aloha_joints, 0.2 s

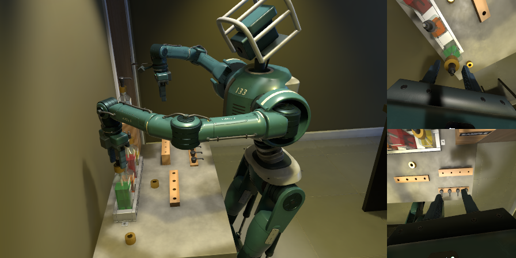R joints 126 78 -105 121 107 -104 43, 340 -344 330, 0 0 -100, 1 -100 0, 46. L joints 93 5 -88 55 91 -93 -97, 569 21 238, 0 0 -100, -55 84 0, 52. Torso joints 441. Base. Camera 516 990 821, -21 -87 -45, -97 25 -3
[1.615, 0.089, -1.542, 0.955, 1.589, -1.623, -1.694, 0.47, 2.204, 1.370, -1.832, 2.111, 1.865, -1.820, 0.755, 0.42, 0.441, 0.000, 0.000, 0.000]

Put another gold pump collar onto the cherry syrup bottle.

[1.647, 0.083, -1.540, 0.902, 1.609, -1.648, -1.678, 0.47, 2.205, 1.368, -1.831, 2.109, 1.867, -1.822, 0.756, 0.42, 0.440, 0.000, 0.000, 0.000]
